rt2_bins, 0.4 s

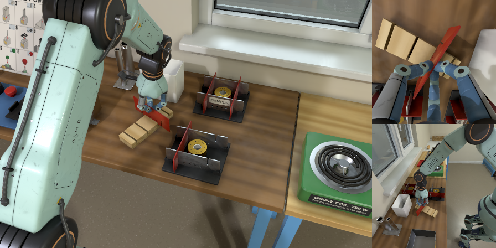R 470 266 892, -1 17 -99, 100 2 -1, 0, tips 0 -9 145, 5 4 145, -6 4 145. Base. Camera -11 -336 1624, 50 47 -73, 67 -74 -2

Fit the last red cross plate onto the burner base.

0 128 124 167 130 117 97 225 128 128 129 128 128 128 128 128 128 128 128 128
